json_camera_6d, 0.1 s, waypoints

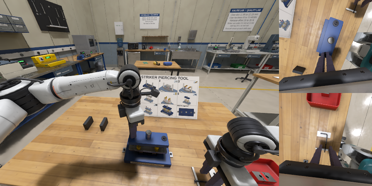R 252 318 348, 0 86 51, -9 51 -86, 30. L -29 175 402, 0 86 51, 35 48 -80, 8. Base. Camera 498, 0 -86 -51
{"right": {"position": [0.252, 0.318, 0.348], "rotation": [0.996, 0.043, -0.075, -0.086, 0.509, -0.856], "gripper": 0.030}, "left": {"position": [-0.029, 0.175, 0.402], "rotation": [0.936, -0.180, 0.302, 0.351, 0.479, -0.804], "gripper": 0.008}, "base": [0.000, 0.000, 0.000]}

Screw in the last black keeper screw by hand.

{"right": {"position": [0.252, 0.319, 0.348], "rotation": [0.996, 0.042, -0.075, -0.086, 0.509, -0.856], "gripper": 0.030}, "left": {"position": [-0.029, 0.174, 0.402], "rotation": [0.937, -0.174, 0.304, 0.350, 0.482, -0.803], "gripper": 0.000}, "base": [0.000, 0.000, -0.001]}
